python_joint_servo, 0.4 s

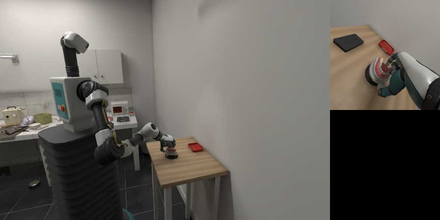R joints -30 42 121 -6 -55 62, 348 -410 919, 16 -8 -98, 88 -44 18, 41, tips 15 8 118, 15 85 119, 6 44 74, -9 39 65, -21 39 59. Torso joints 441. Base. Camera -430 -959 1441, 78 58 -25, 59 -81 -2
arm.servo_j([-0.531, 0.737, 2.114, -0.101, -0.967, 1.091])
arm.gripper.move(0.041)
arm.move_thumb(0.015, 0.008, 0.118)
arm.move_index(0.015, 0.085, 0.119)
arm.move_middle(0.006, 0.044, 0.074)
arm.move_ring(-0.009, 0.039, 0.065)
arm.move_little(-0.021, 0.039, 0.059)
torso.move(0.441)
base.move(0.000, 0.000, 0.000)

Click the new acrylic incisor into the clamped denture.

arm.servo_j([-0.547, 0.791, 2.145, -0.086, -0.990, 1.134])
arm.gripper.move(0.042)
arm.move_thumb(0.015, 0.008, 0.117)
arm.move_ring(-0.009, 0.040, 0.066)
